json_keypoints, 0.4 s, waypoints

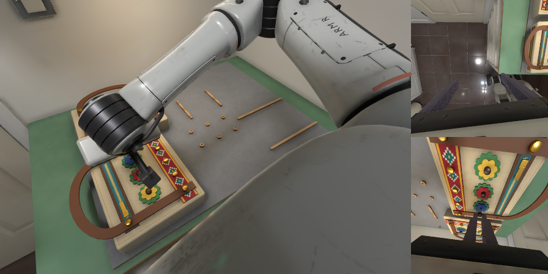R 486 -108 104, 57 -9 -81, 15 99 0, 13. L 380 300 247, 0 0 -100, 0 -100 0, 128. Base. Head -41 48. Camera 129 -52 489, 50 -44 -75, -66 -75 0
{"right": {"points": [417.5, -96.4, 201.3, 483.9, -123.7, 103.7, 488.9, -91.3, 103.6]}, "left": {"points": [380.5, 299.8, 366.8, 380.4, 225.9, 246.8, 380.5, 373.9, 246.9]}, "base": [0.0, 0.0, 0.000], "head": [-0.724, 0.842]}

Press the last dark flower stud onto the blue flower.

{"right": {"points": [416.3, -94.7, 194.8, 483.3, -115.5, 96.8, 486.3, -95.7, 96.8]}, "left": {"points": [380.5, 299.9, 366.7, 380.5, 225.9, 246.7, 380.5, 373.9, 246.7]}, "base": [0.2, 0.1, 0.000], "head": [-0.722, 0.841]}
